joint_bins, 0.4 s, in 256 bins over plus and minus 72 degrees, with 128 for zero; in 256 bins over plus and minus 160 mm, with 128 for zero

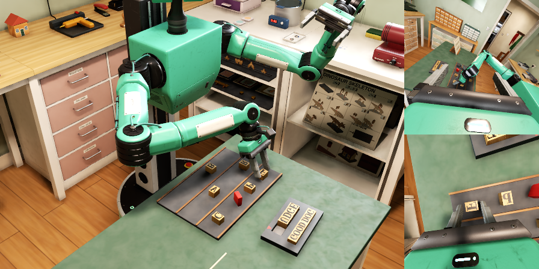R joints 92 46 -92 118 -112 82 74, 585 -181 35, 40 -1 -92, -1 -100 1, 43. L joints 75 22 -18 90 -70 86 -6, 582 94 425, -3 -98 -22, -97 -3 25, 110. Torso joints 483. Base. Camera 1127 -1151 959, -52 63 -58, 77 64 0

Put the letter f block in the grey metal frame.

128 128 128 128 129 128 128 44 128 128 128 128 128 128 128 255 128 128 128 128
